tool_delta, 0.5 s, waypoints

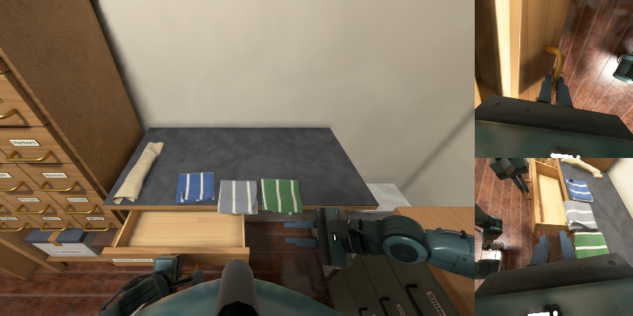R 129 446 224, -74 57 34, -1 -52 85, 24. L -167 600 186, 1 86 51, 1 51 -86, 10. Base. Head 0 42. Camera 1380, 0 67 74, 100 0 0

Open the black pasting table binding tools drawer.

R501500499500500500500 L500540473486500501490 B500500500
